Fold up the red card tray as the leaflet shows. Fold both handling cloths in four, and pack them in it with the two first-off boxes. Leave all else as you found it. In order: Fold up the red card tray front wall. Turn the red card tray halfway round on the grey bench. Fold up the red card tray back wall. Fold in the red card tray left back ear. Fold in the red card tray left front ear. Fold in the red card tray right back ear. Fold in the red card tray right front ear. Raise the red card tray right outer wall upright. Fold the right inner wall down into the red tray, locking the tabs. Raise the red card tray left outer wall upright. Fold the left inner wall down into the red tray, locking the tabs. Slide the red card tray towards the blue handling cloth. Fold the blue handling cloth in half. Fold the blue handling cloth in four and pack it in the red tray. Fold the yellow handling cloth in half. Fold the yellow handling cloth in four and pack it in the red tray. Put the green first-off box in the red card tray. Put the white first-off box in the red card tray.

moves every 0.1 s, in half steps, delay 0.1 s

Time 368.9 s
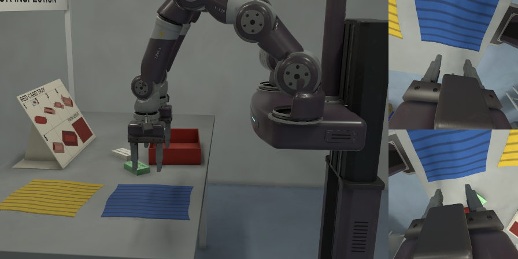C515 R468610604500600500400500506056e506494611 L466611550500600501600500494056e499492542

hold
hold
hold
hold
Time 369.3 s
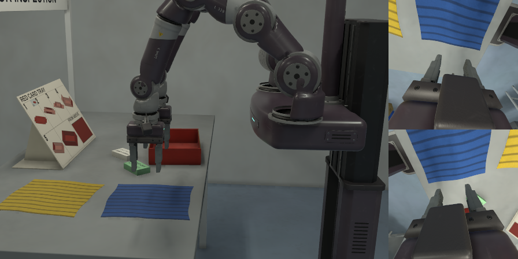C515 R468611603500600500400500506056e505494609 L466611549500600500600500494056e499492540

hold
R501518503500500500490 L499520502500500500490
R499540508 L498540505
R497558512500498500500 L496556509500498500500
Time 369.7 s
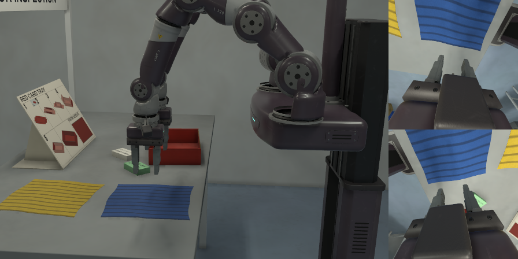C515 R468613603500600500400500506046e504495609 L466614549500600501600500494046e498493540

R494562513 L495562511
R497566512 L498568510499498502500
R499568511500498500500 L499568508
R500568509 L500568504
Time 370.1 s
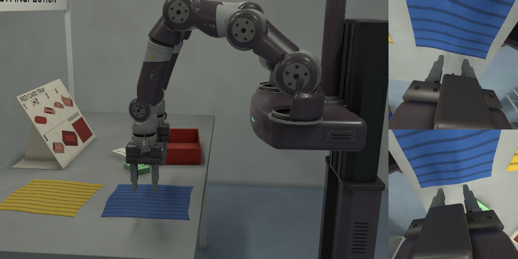C515 R467627606501600500400501505046e498506610 L465628551500600500600500495046e492504543

R500564504 L501566503
R500556500501500503500 L502558501
R503548499 L503548499
R503534499 L503534499
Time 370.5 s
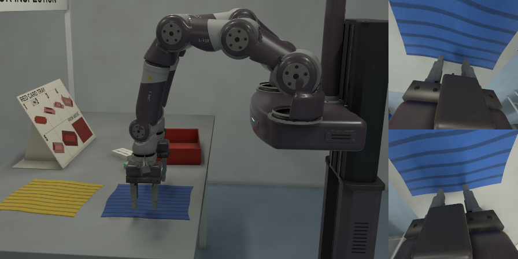C515 R466641607500600500400500504046e494518610 L464641552500600500600500495046e488517545

R503520499 L500520500
R500508500 L500508500
hold
hold
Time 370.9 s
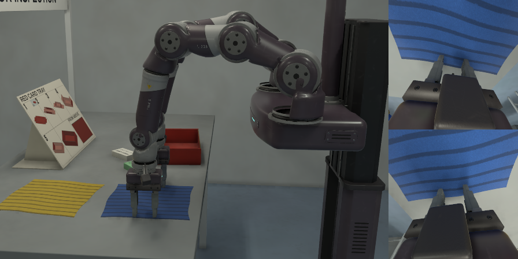C515 R467645607500600500400500504046e493523610 L464645552500600500600500495046e487522546

hold
L503502499
hold
R503500499
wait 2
R502500501500500500497 L502502501500500500497
hold
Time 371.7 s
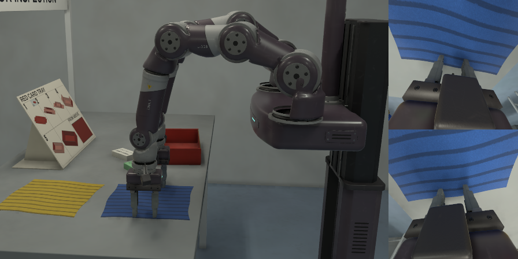C515 R467645607500600500400500504046e493523610 L464645552500600500600500496044e487522545

R503500499500500500497 L501502498500500500497
hold
R500500500500500500497 L503502499500500500497
hold
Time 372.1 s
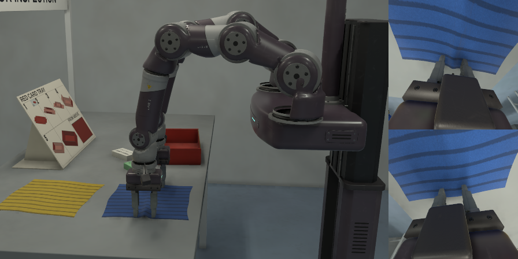C515 R467645607500600500400500504038e493523610 L464645552500600500600500496037e486522545

R502500501500500500497 L503502499500500500497
hold
R503500499500500500497 L502502501500500500497
hold
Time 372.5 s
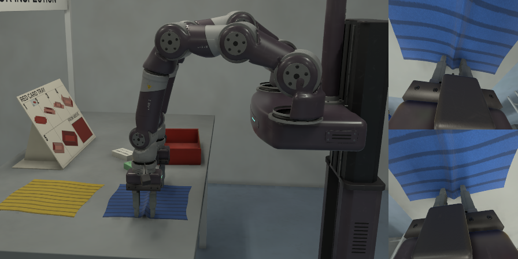C515 R467645607500600500400500504032e493523610 L464645552500600500600500496031e486522545

R502500501500500500497 L503502499500500500497
hold
R501500498500500500497 L503502499500500500497
R501500498
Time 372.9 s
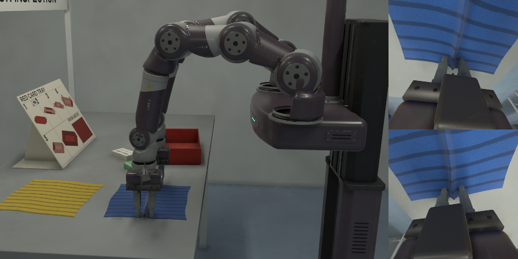C515 R467645607500600500400500504026e493523610 L464645552500600500600500496026e486522546

R502500501500500500497 L503502499500500500497
hold
R503500499500500500497 L503502499500500500497
hold
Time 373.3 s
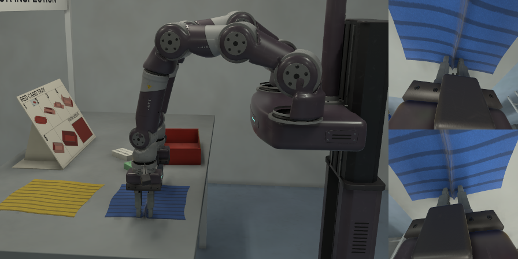C515 R467645607500600500400500504020e493523610 L464645552500600500600500496020e486522546

R502500501500500500497 L503502499500500500497
hold
R501500498500500500497 L503502499500500500497
hold
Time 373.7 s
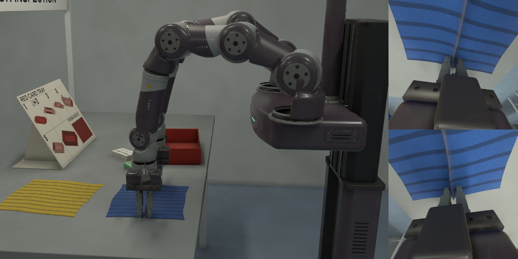C515 R467645607500600500400500504014e493523610 L464645552500600500600500496014e486522546

R502500501500500500497 L503502499500500500497
R502500501
R503500499500500500497 L503502499500500500497
hold
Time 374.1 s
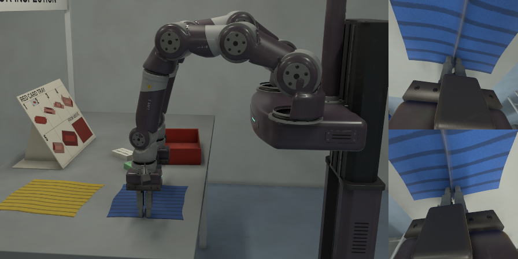C515 R467645607500600500400500504007e493523610 L464645552500600500600500496007e487522546

R500500500500500500497 L503502499500500500497
hold
hold
hold
R500482500 L501482498
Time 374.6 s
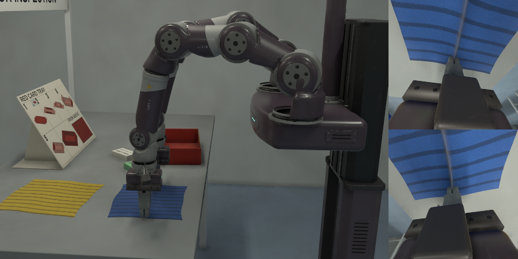C515 R467645607500600500400500504002e493523610 L464645552500600500600500496002e487522546

R497460501 L496460498
R488436501 L487436500
R478422501 L478422501
R459414503 L459414503
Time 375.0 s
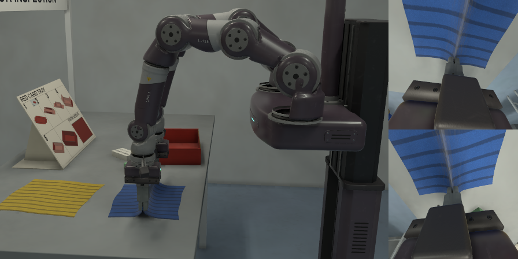C515 R465638607500600500400500504002e494517610 L463638552500600500600500496002e488516545

R446416504 L446416504
R441426504 L441426504
R445440506 L446438504
R459456503 L462456502
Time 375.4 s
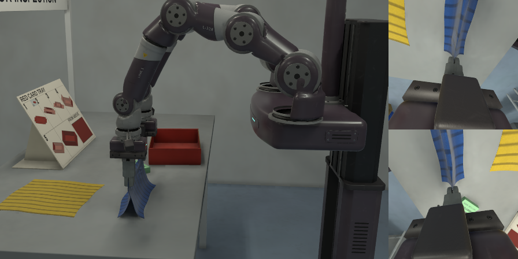C515 R455621608500600500400500504002e496507612 L452621553500600500600500496002e490506542

R475470502 L478470501
R491484500 L491484500
L498494499
hold
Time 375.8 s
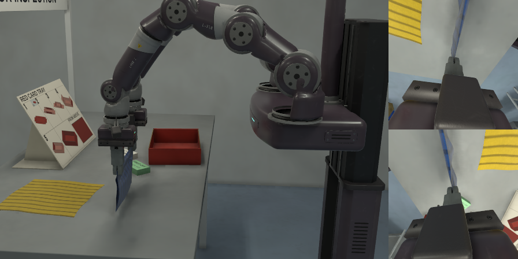C515 R448614608500600500400500504002e496505612 L446614553500600500600500496002e491504542

hold
hold
hold
hold
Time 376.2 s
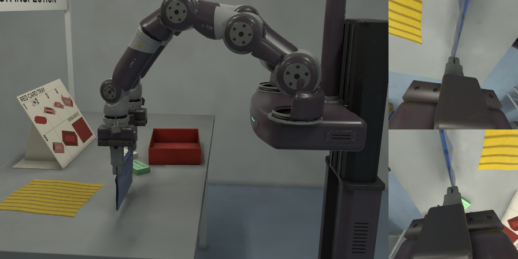C515 R448614608500600500400500504002e496505612 L446614553500600500600500496002e490504542

hold
hold
hold
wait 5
R506510501 L504510500
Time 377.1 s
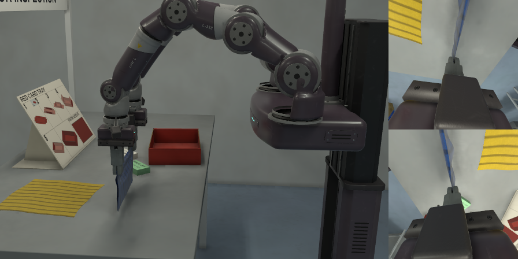C515 R448614608500600500400500504002e496505612 L446614553500600500600500496002e490504542

R511522501 L507524499
R518532499 L516532499
R525534498 L523534497
R537540497 L535540496
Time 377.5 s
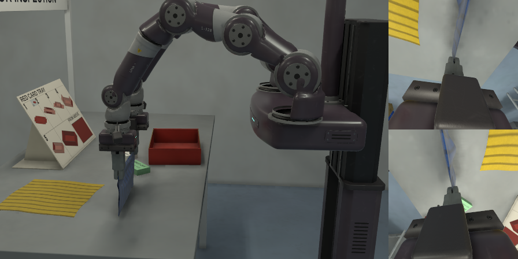C515 R450618608500600500400500504002e495508612 L447619553500600500600500496002e490507542

R544544496 L544546496
R550548496 L550548496
R554550496 L554550496
R557550495 L557550495
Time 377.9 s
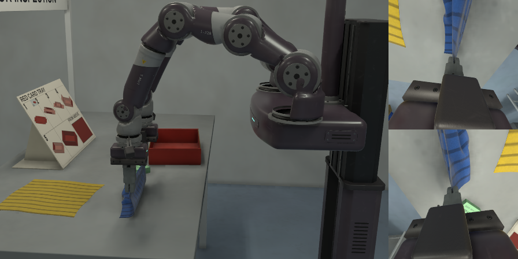C515 R459628607500600500400500504002e495511611 L456628552500600500600500496002e489510543

R557548495 L557550495
R554542496 L553544495
R550538496 L550538496
R543528498 L544528496
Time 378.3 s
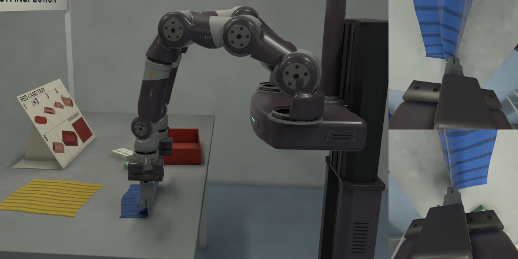C515 R470639607500600500400500504002e495516610 L467639552500600500600500496002e489516545

R538520498 L539520496
R525510498 L523510497
hold
hold
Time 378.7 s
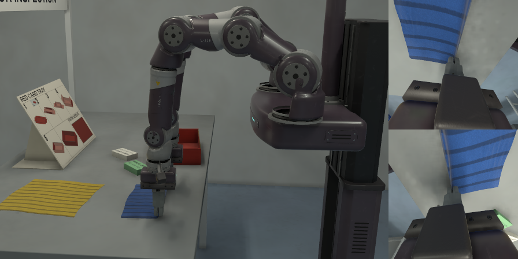C515 R478644606500600500400500504002e496519609 L474644551500600500600500496002e489518547

hold
L503498499
R503498499500500500524 L503498499500500500524
L504498500
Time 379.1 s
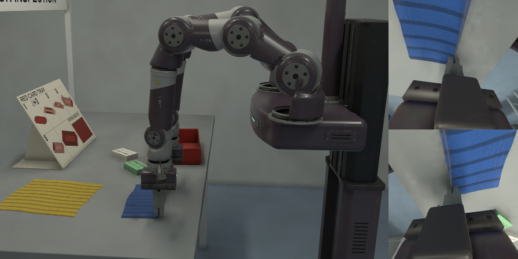C515 R478644606500600500400500504002e496519609 L475644551500600500600500496002e489518547

R507498499 L507498499
R516496499 L516496499
R527496499 L525496498
R534494498 L532494497
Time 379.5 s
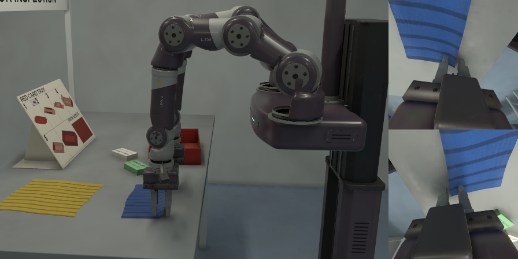C515 R480643606500600500400500504026e496518609 L477644551500600500600500496026e489518547

R532488497 L532488497
R519470498 L520470500
R505456498 L505456502
R499466497 L499466502
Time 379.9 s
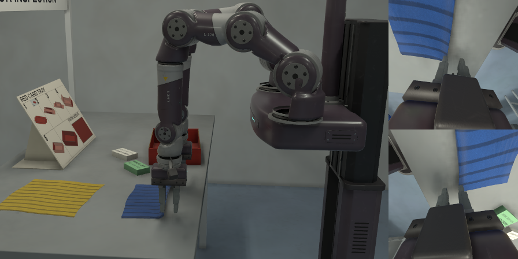C515 R485639606500600500400500504026e498515608 L482639551500600500600500496026e491514548

L500486500
hold
hold
R501496498500508500520 L492496503500508500520
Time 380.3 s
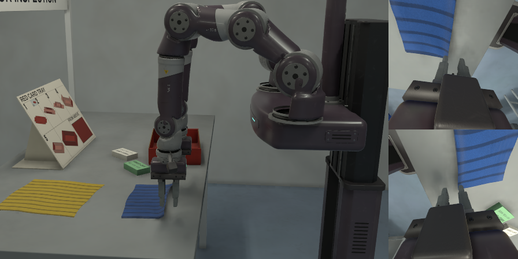C515 R484637605500600500400500504026e499511608 L481637551500600500600500496026e493510547

R502492496500516500500 L482492505500516500500
R500490496500522500500 L478490505500522500500
R500490496500524500500 L476490504500524500500
R499490493500526500500 L472490505501524498500
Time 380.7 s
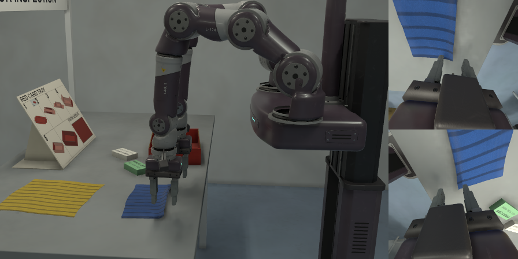C515 R484635605500600500401500516046e500510607 L477635552501600500599499484046e492510547

R499490493500526500500 L471490506501526498500
R499488493502528501500 L470488508500528500500
R499488493502530501500 L468488507500530500500
R499488493500530500500 L466488507501530498500
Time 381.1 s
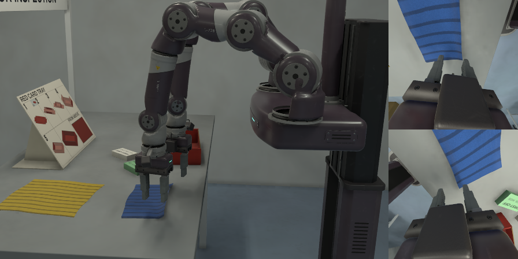C515 R483633603500600501407500536046e500508606 L471633553502600500593498464046e492510546

R499488493500530500500 L465488508501530498500
R499488493500532500500 L465488508501532498500
R499488493500534500500 L465486510500534500500
R497490488499534502500 L472490514501534498500
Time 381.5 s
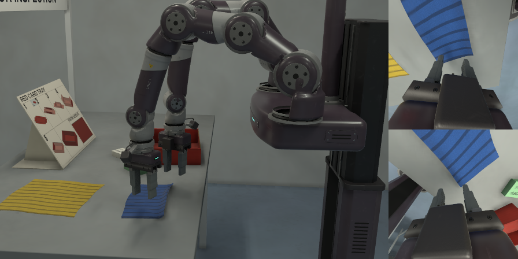C515 R483631602500600500418500557046e501506605 L463631555504600500582497443046e490511546

R494496484499532502500 L479496517503532499500
R493498481498534504500 L485500519503534499500
R492500479498534504500 L486500522503534499500
R492500479498534504500 L487498523503534499500
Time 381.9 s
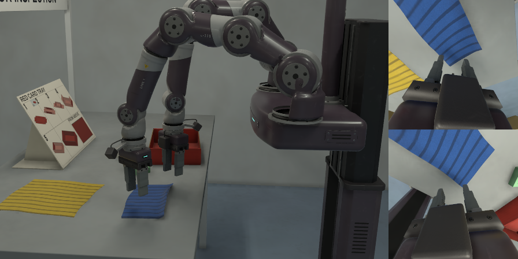C515 R481630598498600500435499576046e502506604 L458630559505600500565497424046e489513547

R494500480498534504500 L487498523501534498500
R494500480498534504500 L488500521501534498500
R492500479498534504500 L488500521503534499500
R492500479499532502500 L488500521503532499500
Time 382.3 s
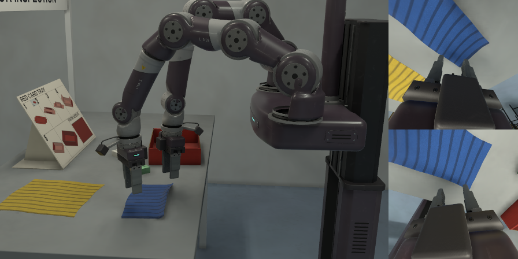C515 R480631594496600500456499590046e502507600 L455631563507600500544497410046e489516550

R493500481499532502500 L488500521503532499500
R495500482498532504500 L489500519503530499500
R495500482500530504500 L489500519501530498500
R495506478500526504500 L492504523501528498500
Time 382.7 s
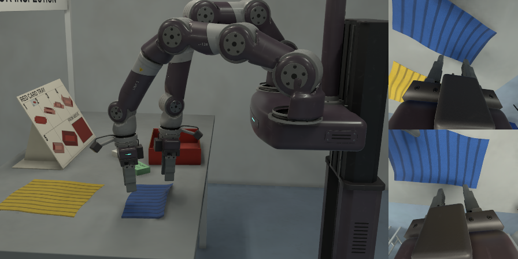C515 R478631590494600500479499598046e503508598 L452631568508600500522498402046e489519552

R493512473498524504500 L497512525503524499500
R494522469498520504500 L501520531503520499500
R492526464498518504500 L503526537503518499500
R494528464498516504500 L504530535503516499500
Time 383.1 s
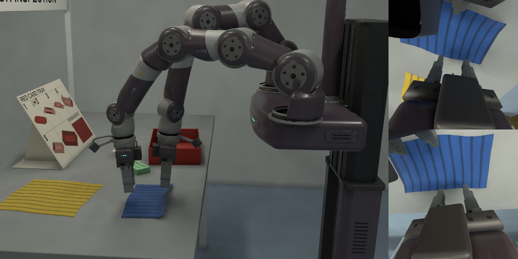C515 R476635584492600501495499600046e504511593 L451634574510600499504499400046e488525555

R494524469498512505500 L506526531503512499500
R498514479498508504500 L505514518503508499500
hold
L502498501500500500500
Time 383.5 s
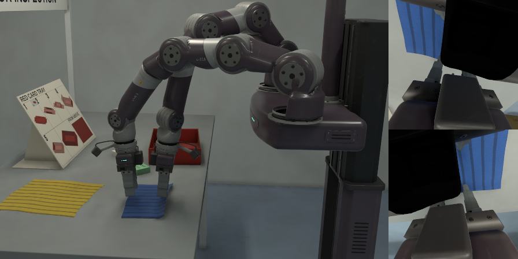C515 R474639578489599501504500600046e505517589 L452639579511599500496500400046e489531558

hold
hold
R497504503 L498516499
R494512504 L494530499
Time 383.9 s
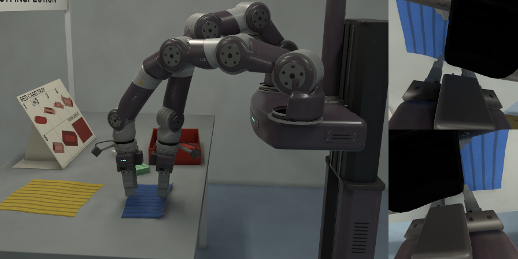C515 R475639578489599501503500600046e505517589 L451639579511599500496500400046e489532558

R497516501 L496530498
R503514499 L498520499
R511512501 L503510499
R515510500
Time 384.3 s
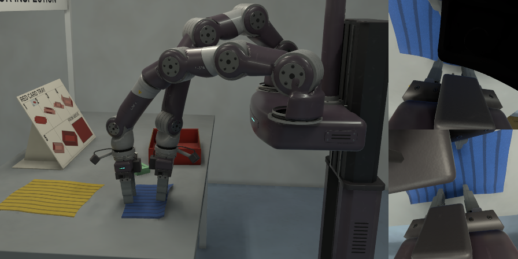C515 R474643579490599501504500600046e504520589 L450645579511599500497500400046e488538558

R516508499
R514506498
R512506499
R507506499
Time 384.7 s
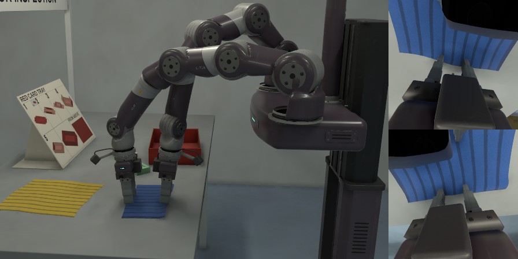C515 R477645579489599501503500600046e505522589 L450645579511599499497500400046e488538558

hold
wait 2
R502496501 L503496499
R499492502 L504492500
R493492501 L509492500
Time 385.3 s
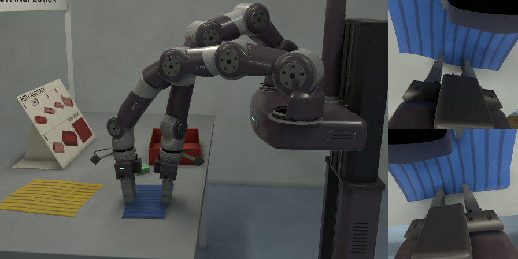C515 R477645579489599501503500600046e505522589 L450645579511599499497500400046e488538558

R491496500 L512496499
R496504500 L509502500
R498508499 L504508500
hold
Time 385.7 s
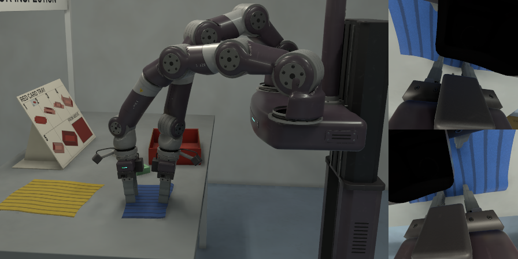C515 R476645579489599501503500600046e504522589 L452645579511599500497500400046e489537558

L503504499
hold
hold
R502502501500500500497 L503504499500500500497
hold
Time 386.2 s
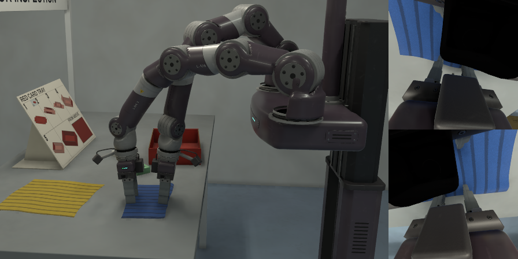C515 R475645579489599500503500600046e504522589 L452645579510599499497500400046e489537559

R502502501500500500497 L503504499503500499497
L503504499503500499497
R502502501500500500497 L503504499500500500497
L504504500500500500497
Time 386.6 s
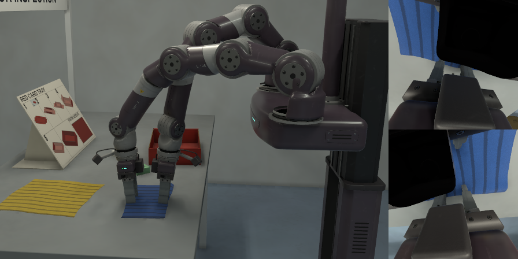C515 R475645579489599500503500600040e504522589 L452645579510599500497500400041e489537558

R502502501500500500497 L504504502501500498497
L503504499501500498497
R502502501500500500497 L503504499500500500497
L503504499502500501497
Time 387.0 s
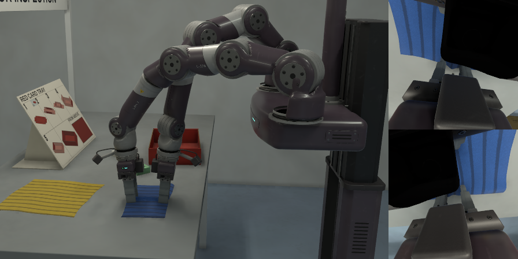C515 R475645579490599500503500600035e504522589 L452645579510599499497499400035e489537559

R502502501500500500497 L503504499503500499497
L503504499501500498497
R502502501500500500497 L504504500500500500497
L504504502500500500497
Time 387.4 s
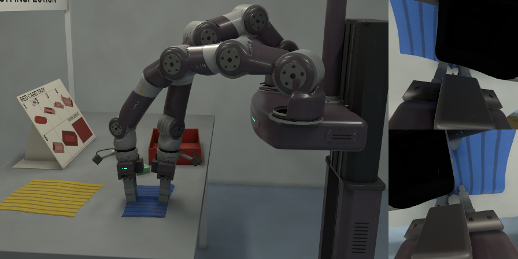C515 R475645579490599500503500600029e503522589 L452645579510599499497500400029e489537558

R502502501500500500497 L504504502501500498497
L503504499501500498497
R502502501500500500497 L503504499501500498497
L503504499500502500497
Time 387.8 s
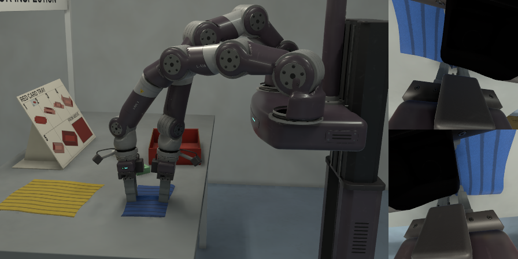C515 R475645579490599500503500600024e503522589 L452645579510599499497500400023e489537559

R502502501500500500497 L503504499502502501497
L503504499502500501497
R502502501502500501497 L503504499501500498497
L502504501501500498497
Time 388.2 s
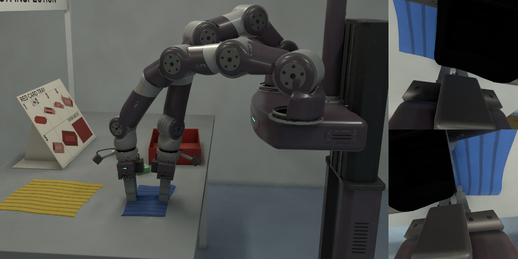C515 R475645579490599500503500600018e503522589 L452645579510600500497500400018e489537559

R502502501500500500497 L502504501500500500497
L503504499500500500497
R502502501500500500497 L504504500501500498497
L504504500501500498497
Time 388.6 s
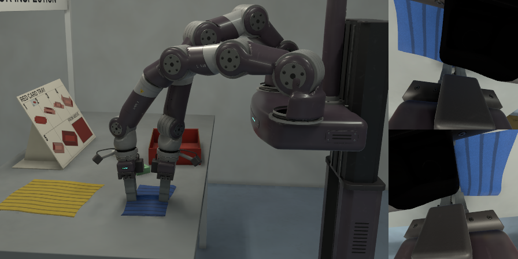C515 R475645579490599500503500600013e503522589 L452645579510599499497500400012e489537559

R502502501500500500497
L503504499500500500497
R502502501500500500497
L503504499500500500497
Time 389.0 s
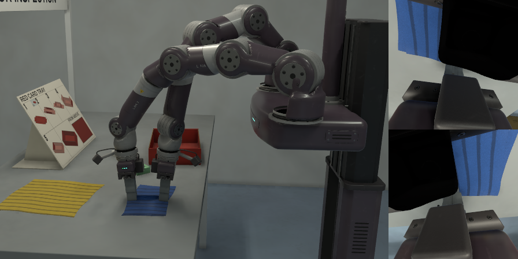C515 R475645579490599500503500600004e503522589 L452645579510599499497500400002e489537559

hold
hold
L503504499501500498506
R502502501500500500506
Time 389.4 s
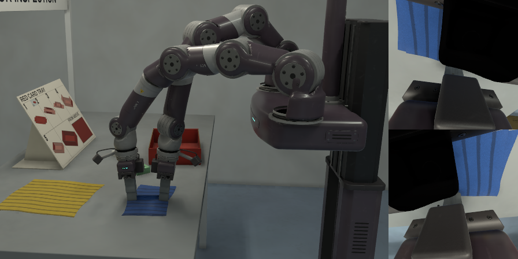C515 R475645579490599500503500600002e503522589 L452645579510599499497500400002e489537559

L503504499500500500500
hold
hold
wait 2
R502494501 L503494499
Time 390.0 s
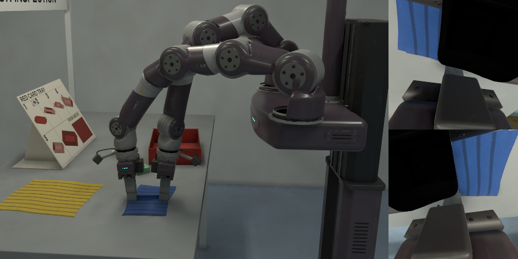C515 R475645579490599500503500600002e503522589 L452645579510599500497500400002e489537559

R502486501 L503486499
R502474501 L503474499
R503468499 L503468499
R503468499 L503466499
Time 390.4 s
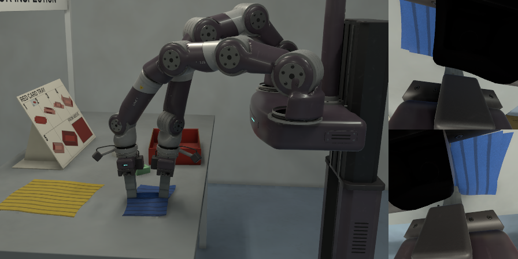C515 R475641579490599500503500600002e504520589 L452642579510599500497500400002e489534558

R503472499 L502470501
R502484501 L502482501
hold
hold
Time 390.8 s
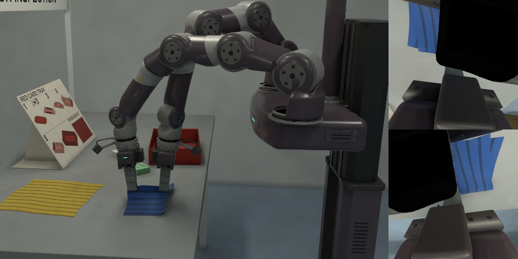C515 R475637579490599500503500600002e505515590 L452637579511599499497500400002e489529558

R501498498
hold
hold
hold
R502512501501500503500 L501512498
